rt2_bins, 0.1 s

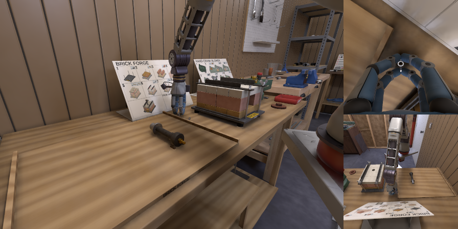R 708 -439 842, 1 -1 -100, 4 -100 1, 0, tips 18 -6 146, 18 7 146, -18 7 146, -18 -7 146. Base. Camera 501 288 1096, 30 -89 -34, -95 -32 -1

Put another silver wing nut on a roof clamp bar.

0 128 127 133 128 128 129 255 128 128 128 128 128 128 128 128 128 128 128 128 128 128 128
